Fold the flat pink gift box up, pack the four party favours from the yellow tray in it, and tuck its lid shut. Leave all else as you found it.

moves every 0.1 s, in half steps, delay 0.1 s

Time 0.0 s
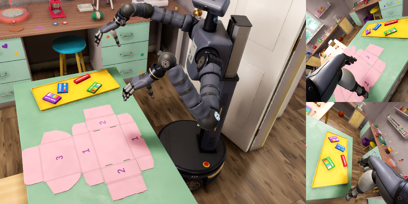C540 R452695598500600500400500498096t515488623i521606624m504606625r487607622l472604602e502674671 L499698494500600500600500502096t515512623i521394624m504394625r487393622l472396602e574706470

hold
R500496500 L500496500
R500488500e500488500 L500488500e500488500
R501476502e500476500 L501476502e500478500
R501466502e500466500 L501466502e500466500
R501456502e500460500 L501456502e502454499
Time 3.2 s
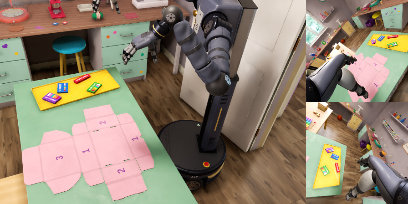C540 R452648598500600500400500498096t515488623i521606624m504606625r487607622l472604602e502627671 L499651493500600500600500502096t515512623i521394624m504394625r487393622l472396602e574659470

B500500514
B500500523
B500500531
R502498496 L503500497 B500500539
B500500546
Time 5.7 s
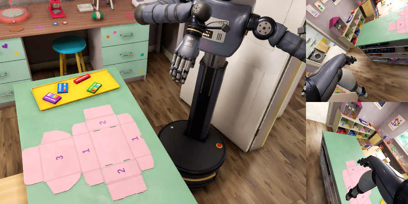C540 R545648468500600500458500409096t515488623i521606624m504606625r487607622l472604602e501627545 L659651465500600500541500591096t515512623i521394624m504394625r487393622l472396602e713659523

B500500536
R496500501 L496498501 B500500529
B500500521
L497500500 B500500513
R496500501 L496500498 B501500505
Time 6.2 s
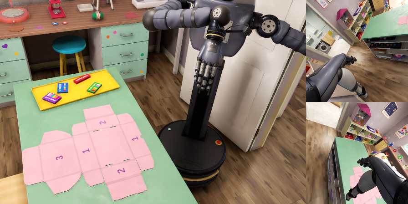C540 R563648462500600500470500405096t515488623i521606624m504606625r487607622l472604602e510627532 L677651474500600500529500596096t515512623i521394624m504394625r487393622l472396602e723659538

B507500500
B518500499
B531500499
B542500500
B552500500
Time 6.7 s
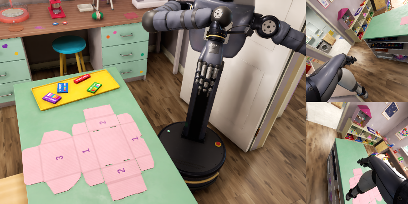C540 R562647457500600499471499404096t515488623i521606624m504606625r487607622l472604602e508627525 L676650469500600499529501596096t515512623i521394624m504394625r487393622l472396602e721659532

B559500500
R499500498 B563500500
B565500500
B564500500
B561500500
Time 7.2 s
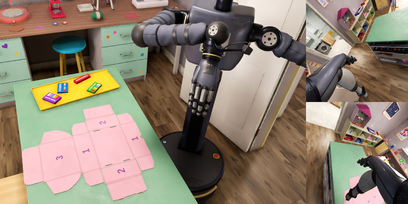C540 R553648425500600500471500404096t515488623i521606624m504606625r487607622l472604602e499627495 L666651437500600500529500596096t515512623i521394624m504394625r487393622l472396602e712659502

L501500502 B555500500
B548500500
B538500500
B527500500
B514500500
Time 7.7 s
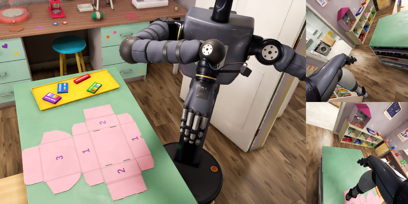C540 R545648397500600501471501404096t515488623i521606624m504606625r487607622l472604602e491627468 L658652410500600500529500596096t515512623i521394624m504394625r487393622l472396602e704659475

B504500497
B500500490
B499500479
L496500498 B500500468
R493504495 B500500457
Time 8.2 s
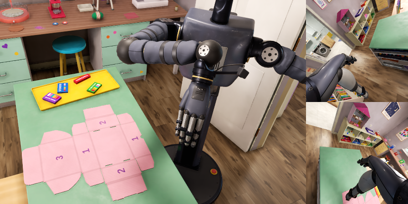C540 R540647397500600500468500405096t515488623i521606624m504606625r487607622l472604602e488627467 L654651406499600500531500595096t515512623i521394624m504394625r487393622l472396602e701659468

R492502497 L493500495 B500500448
B500500440
B500500434
L498498504 B500500428
R498500501 B500500424
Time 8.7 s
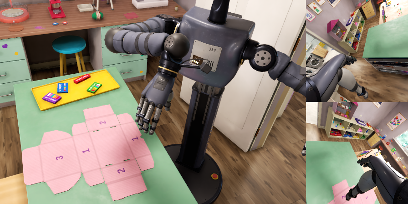C540 R512648407500600500450500413096t515488623i521606624m504606625r487607622l472604602e475627487 L625651393500600500550500587096t515512623i521394624m504394625r487393622l472396602e685658446

B500500421
B500500420
B500500421
B500500423
B500500427
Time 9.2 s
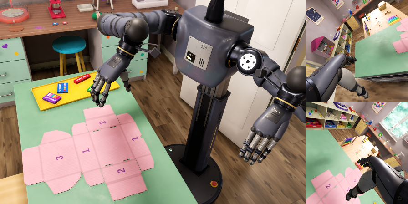C540 R476648433500600500427500432096t515488623i521606624m504606625r487607622l472604602e464627521 L580651387500600500573500569096t515512623i521394624m504394625r487393622l472396602e653658420

B500500432
B500500438
B500500446
B500500455
L503500500 B500500465
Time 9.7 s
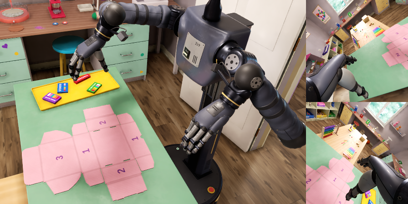C540 R453648462500600500413500451096t515488623i521606624m504606625r487607622l472604602e463627550 L543651392500600500587500549096t515512623i521394624m504394625r487393622l472396602e622658406

R503500497 L504500499 B500500475
B500500487
R503500495 L503500497
hold
hold
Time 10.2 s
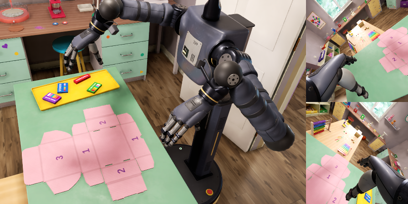C540 R448648472500600500409500459096t515488623i521606624m504606625r487607622l472604602e465627559 L531651395500600500591500542096t515512623i521394624m504394625r487393622l472396602e611659403

hold
hold
hold
R497504497
R489512491496496501500
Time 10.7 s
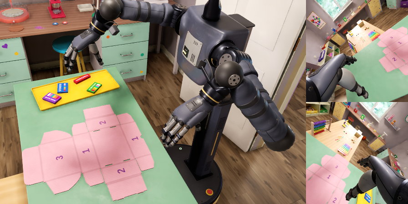C540 R448648472500600500409500459096t515488623i521606624m504606625r487607622l472604602e465627558 L532651395500600500591500542096t515512623i521394624m504394625r487393622l472396602e611659403

R476526481490492501500
R461542473484490500500e491550505
R448556468481488503500e491574505
R440570465478486506500e489584509
R434582467475486508500e495590515
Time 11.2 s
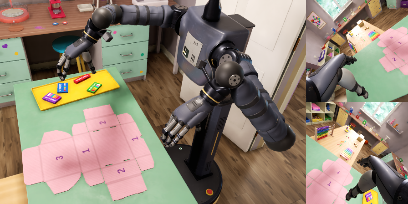C540 R440656466499600490412495452096t515488623i521606624m504606625r487607622l472604602e463637559 L532651395500600500591500542096t515512623i521394624m504394625r487393622l472396602e611658403

R429596474475486514500e500600521
R427608484476486518500e508612525
R429616495479486521500e515610529
R437624507483486526500e523610533
R449626518487486527500e530606535
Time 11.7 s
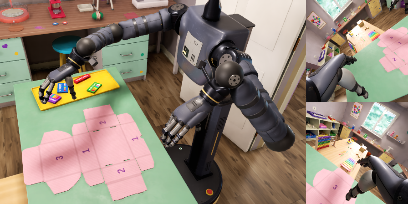C540 R421682459490595470422473444096t515488623i521606624m504606625r487607622l472604602e464663564 L532651395500600500591500542096t515512623i521394624m504394625r487393622l472396602e611659403

R463624527490488528500e534598536
R477616531494490527500e536584535
R488604535497490524500e536572532
R496590532500490521500e535560528
R500570527500492516500e528544520
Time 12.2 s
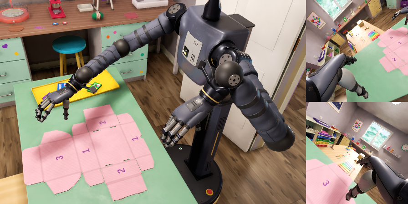C540 R411714466472587461438452438096t515488623i521606624m504606625r487607622l472604602e473687573 L532651395500600500591500542096t515512623i521394624m504394625r487393622l472396602e611659403

R503548519501494510500
R502526511500498506500
R501510504500500503500
hold
hold
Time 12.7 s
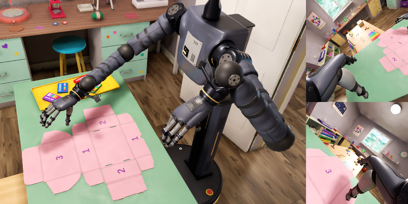C540 R411725470465585460445447436096t515488623i521606624m504606625r487607622l472604602e478694577 L532651395500600500591500542096t515512623i521394624m504394625r487393622l472396602e611659403

hold
L497500500
L493504498501500502500
L482510495504500505500
L469518492507500508500
L458522489508502509500
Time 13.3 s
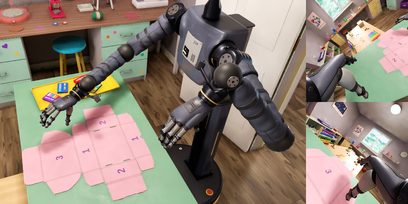C540 R411725470465585460445447436096t515488623i521606624m504606625r487607622l472604602e478694576 L530652394498600502591501542096t515512623i521394624m504394625r487393622l472396602e610659403

L446530487509502511500
L434538486509500513500
L425546484510500515500
L416552486512502516500e466528501
L407560488510502518500e469524501
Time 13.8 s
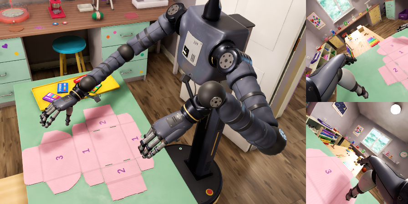C540 R411725470465585460445447436096t515488623i521606624m504606625r487607622l472604602e478694576 L514661391488599510591506541096t515512623i521394624m504394625r487393622l472396602e605664403

L403568492507500517500e464524502
L398574496506500516500e457526503
L395578502505500517500e453524504
L393582509502502517500e451524505
L394586516499504517500e450520507
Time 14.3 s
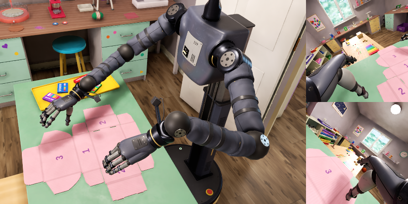C540 R411725470465585460445447436096t515488623i521606624m504606625r487607622l472604602e478695577 L487680390475595518590516541096t515512623i521394624m504394625r487393622l472396602e593671403

L398586523496504517500e448516508
L405584528492506515500e447514509
L411580532489508515500e447512509
L418576537486508515500e447508509
L426568541483510515500e448504511
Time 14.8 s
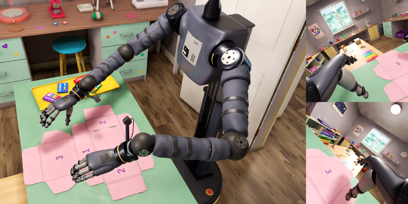C540 R411725470465585460445447436096t515488623i521606624m504606625r487607622l472604602e478695576 L460702396463592516589530534096t515512623i521394624m504394625r487393622l472396602e578675406

L436560540482512513500e451502511
L445554538482514513500e454500511
L452548537484514512500e457498511
L460538533484514512500e460496512
L467530529482514510500e467496511
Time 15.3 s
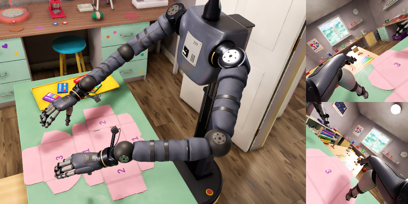C540 R411725470465585460445447436096t515488623i521606624m504606625r487607622l472604602e478695577 L443718406454589507588544518096t515512623i521394624m504394625r487393622l472396602e565675409

L474524525484512509500e471496509
L480520523488512508500
L483514517491510505500
L491510511493506504500
L495504507
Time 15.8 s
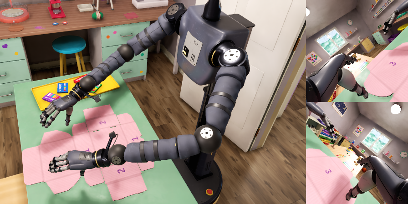C540 R411725470465585460445447436096t515488623i521606624m504606625r487607622l472604602e478694576 L436724412448585501585552502096t515512623i521394624m504394625r487393622l472396602e558673411

L498502504498502501500
hold
hold
hold
hold
L502500499e505512503
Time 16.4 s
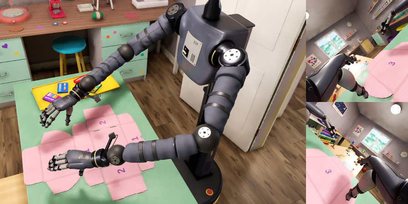C540 R411725470466585460445447436096t515488623i521606624m504606625r487607622l472604602e478694576 L435725413447585500585553499096t515512623i521394624m504394625r487393622l472396602e557674411

Le508520506
Le505526509
Le505530512
Le506536516
Le507540520
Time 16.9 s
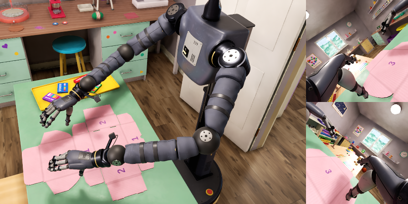C540 R411725470466585460445447436096t515488623i521606624m504606625r487607622l472604602e478694577 L435725413447585500585553499096t515512623i521394624m504394625r487393622l472396602e558679413

L500500500e505542524
Le502542527
Le502542530
Le500536527
hold
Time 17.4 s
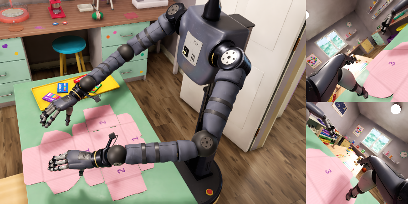C540 R411725470465585460445447436096t515488623i521606624m504606625r487607622l472604602e478694576 L435725413447585501585553499096t515512623i521394624m504394625r487393622l472396602e559690420

L500498500
hold
hold
R500502500 L498502501
R500512503 L497512505
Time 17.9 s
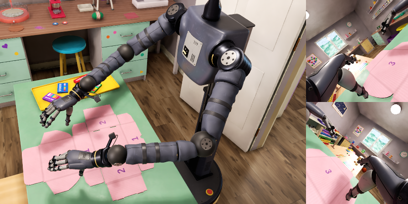C540 R411725470465585460445447436096t515488623i521606624m504606625r487607622l472604602e478694576 L435725413447585500585553499096t515512623i521394624m504394625r487393622l472396602e559692421

R501526507 L495526512
R501544513 L493542519
R501556513 L491552524
R502554509 L493552519
R504544502 L496546517
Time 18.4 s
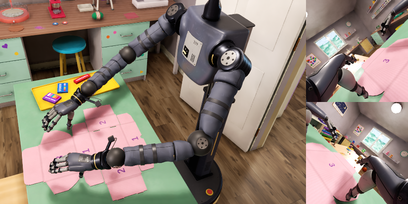C540 R411735472466585460445447436096t515488623i521606624m504606625r487607622l472604602e480697576 L433735417447585501585553499096t515512623i521394624m504394625r487393622l472396602e557695425

R508530493 L498532515
R512518489 L499520517
R511508488 L499508514
R512506492 L502508517
R519506507t504499500 L514508525t503501500
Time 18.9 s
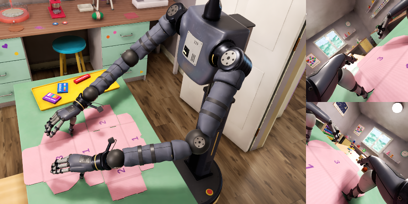C540 R414740471465585460445447435096t512489623i521606624m504606625r487607622l472604602e484700573 L433740421447585500585553499096t513511623i521394624m504394625r487393622l472396602e556697428

R531506523 L530508535t504501500
R543506537t505496499 L545506543t505503500
R550504544t504494498 L555506548t506506499
R555504550t504493498 L560506551t507507498
R558506551t502492498 L562506552t507508498
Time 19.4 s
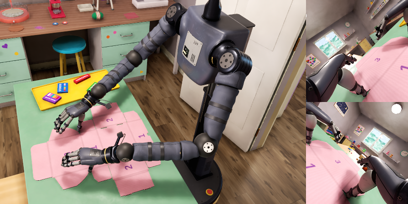C540 R423740478465585460445447435096t516492624i521606624m504606625r487607622l472604602e489706583 L443740430447585500585553499096t512507624i521394624m504394625r487393622l472396602e566706432

R559506552t502492498 L563506554t507510497
R560506554t501492497 L564506555t507510497
R560506554t501492497e538514565 L564506555t507510497
R560506554t500491497e538510562 L563506554t506510497
R558506551 L559506552
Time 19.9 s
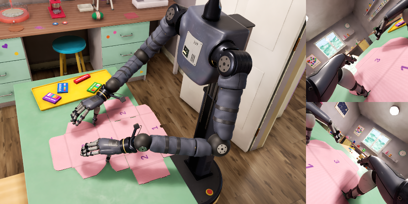C540 R439740491465585460445447436096t517490623i521606624m504606625r487607622l472604602e499712599 L459740444447585500585553499096t514509624i521394624m504394625r487393622l472396602e583715442

R554506546t500492497 L556506549t506510496
R547508541 L551506543t506511496
R539508535 L543506537
R523506523t500494497 L527506522
Lt506509497
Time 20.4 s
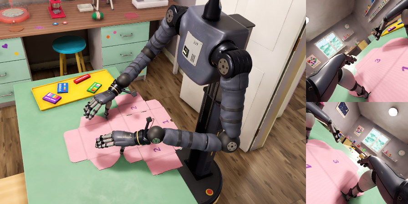C540 R451740502465585460445447436096t516487622i521606624m504606625r487607622l472604602e509713611 L471740454447585500585553499096t515512623i521394624m504394625r487393622l472396602e596719451

R501506502t500495498 L503508503
Rt500496499 Lt505508497
R501502502t500497499 L503504503
R501482502t500498499 L503484503
R501464502t500499499 L503464503
